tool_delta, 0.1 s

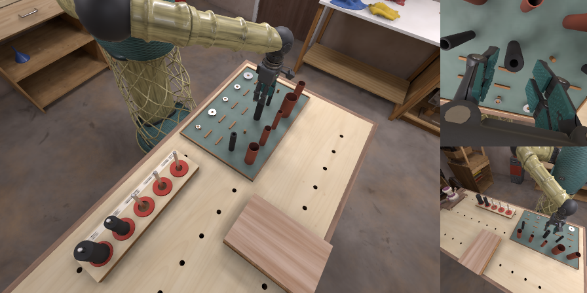R 202 635 628, 0 100 0, -59 -1 -81, 50. Base. Camera 1697, 3 86 51, 100 -4 0

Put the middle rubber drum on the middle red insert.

R500499509500500499500 B500500500
